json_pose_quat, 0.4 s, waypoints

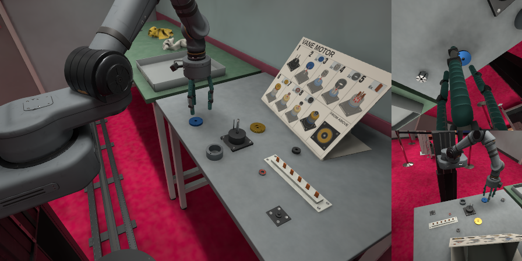R 541 239 63, 0 0 -100, 0 -100 0, 72. Base. Camera 209 -477 535, 32 73 -60, 90 -43 -5
{"arm": {"position": [0.541, 0.239, 0.063], "rotation": [0.000, -1.000, 0.000, 0.000], "gripper": 0.072}, "base": [0.000, 0.000, 0.000]}

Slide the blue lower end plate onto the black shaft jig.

{"arm": {"position": [0.519, 0.226, 0.051], "rotation": [-0.001, -1.000, 0.000, 0.001]}}
